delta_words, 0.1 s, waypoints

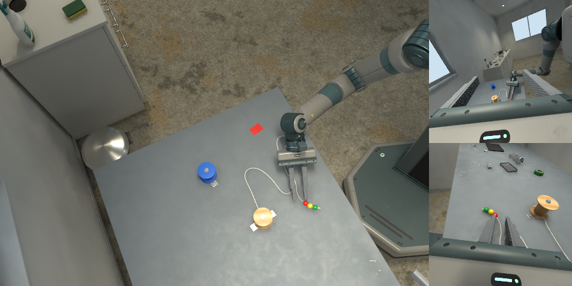R 137 1483 451, 5 58 -81, -100 0 -7, 28. L 397 1066 167, -62 7 78, 78 16 61, 128. Camera 2305, -10 91 41, 99 11 0

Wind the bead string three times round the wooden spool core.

R down 5 tipaway 0 L left 1 tipaway 0
